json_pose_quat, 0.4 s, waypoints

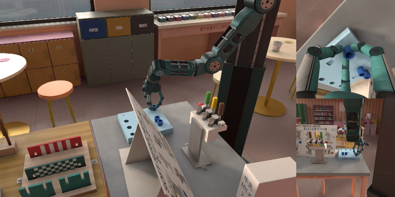R 299 -423 58, 7 11 -99, 48 87 13, 22, tips 0 -15 149, 18 11 152, -19 11 152. Base. Camera 1307 -59 750, -80 -31 -52, -36 93 0
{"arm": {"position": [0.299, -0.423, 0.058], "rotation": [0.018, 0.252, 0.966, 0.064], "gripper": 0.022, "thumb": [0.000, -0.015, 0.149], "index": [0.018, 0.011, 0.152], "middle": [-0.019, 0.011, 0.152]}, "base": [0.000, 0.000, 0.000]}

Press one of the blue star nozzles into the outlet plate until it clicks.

{"arm": {"position": [0.301, -0.417, 0.064], "rotation": [-0.010, 0.252, 0.967, -0.035], "gripper": 0.007, "index": [0.009, 0.005, 0.147], "middle": [-0.009, 0.005, 0.147]}}
